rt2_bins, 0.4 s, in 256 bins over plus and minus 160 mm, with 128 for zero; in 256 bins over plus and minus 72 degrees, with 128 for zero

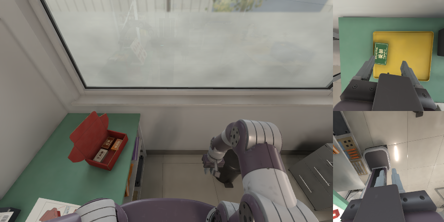R 314 -226 138, -12 2 -99, 1 -100 -2, 20. L -170 745 120, -7 35 -93, 98 -13 -12, 75. Base. Camera 21 3 871, 72 0 -69, 1 -100 0

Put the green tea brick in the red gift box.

0 127 128 128 128 128 128 200 106 137 117 129 127 132 53 128 128 128
